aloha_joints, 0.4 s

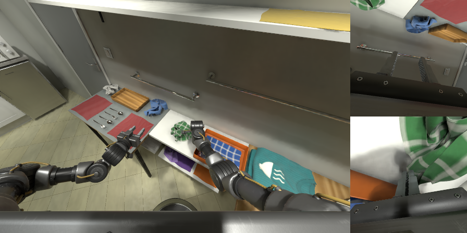R joints 27 -6 -20 58 22 -77 74, 591 -152 20, 16 -9 -98, 96 26 13, 4. L joints 33 49 -88 120 47 -42 38, 529 219 235, 91 -24 -34, 26 97 0, 50. Torso joints 915. Base. Head 0 49. Camera 128 1 808, 66 0 -75, 0 -100 0
[0.580, 0.858, -1.543, 2.086, 0.825, -0.726, 0.668, 0.45, 0.470, -0.112, -0.343, 1.005, 0.386, -1.351, 1.289, 0.03, 0.915, 0.000, 0.000, 0.000, 0.000, 0.852]

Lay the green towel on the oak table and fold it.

[0.580, 0.857, -1.543, 2.086, 0.824, -0.726, 0.668, 0.45, 0.380, -0.015, -0.583, 1.287, 0.551, -1.332, 1.328, 0.05, 0.915, 0.000, 0.000, 0.000, 0.000, 0.852]
